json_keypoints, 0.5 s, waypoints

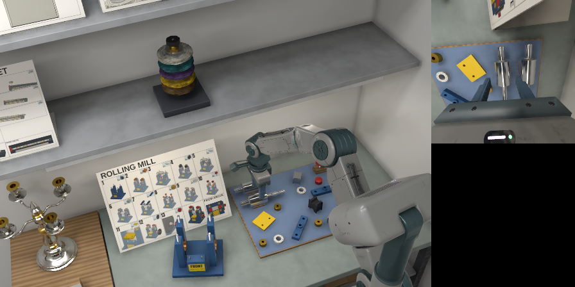R 649 100 83, 0 0 -100, 100 -1 0, 55. Base. Camera -442 553 1417, 71 -20 -68, -33 -94 -6
{"arm": {"points": [648.6, 99.8, 202.6, 611.7, 100.3, 82.5, 686.2, 99.8, 82.7]}, "base": [0.0, 0.0, 0.000]}

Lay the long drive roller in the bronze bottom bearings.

{"arm": {"points": [647.7, 100.6, 153.3, 610.8, 101.3, 33.2, 685.4, 100.2, 33.4]}}
